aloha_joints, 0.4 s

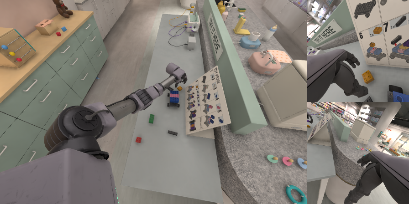R joints -33 81 136 31 -29 52, 411 -302 191, 11 24 -96, 94 30 18, 96, tips 15 -12 123, 26 105 124, 5 106 125, -16 106 122, -40 102 103. L joints 39 29 49 27 -55 -8, 629 571 62, 0 1 -100, -98 -21 -1, 67, tips 15 -5 124, 24 -87 125, 5 -88 125, -11 -40 66, -27 -37 60. Torso joints 520. Base. Head 68 57. Camera 186 65 770, 20 50 -84, 93 -37 0
[0.687, 0.514, 0.852, 0.474, -0.957, -0.145, 0.70, 0.015, -0.005, 0.124, 0.024, -0.087, 0.125, 0.005, -0.088, 0.125, -0.011, -0.040, 0.066, -0.027, -0.037, 0.060, -0.577, 1.418, 2.377, 0.549, -0.513, 0.914, 1.00, 0.015, -0.012, 0.123, 0.026, 0.105, 0.124, 0.005, 0.106, 0.125, -0.016, 0.106, 0.122, -0.040, 0.102, 0.103, 0.520, 0.000, 0.000, 0.000, 1.190, 0.998]

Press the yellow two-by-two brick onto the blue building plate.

[0.710, 0.493, 0.787, 0.461, -0.915, -0.163, 0.43, 0.015, -0.020, 0.124, 0.024, -0.076, 0.125, 0.005, -0.077, 0.125, -0.012, -0.041, 0.065, -0.027, -0.038, 0.059, -0.577, 1.417, 2.378, 0.550, -0.514, 0.912, 1.00, 0.015, -0.012, 0.123, 0.026, 0.105, 0.124, 0.005, 0.106, 0.125, -0.016, 0.106, 0.122, -0.040, 0.102, 0.103, 0.520, 0.000, 0.000, 0.000, 1.189, 0.998]
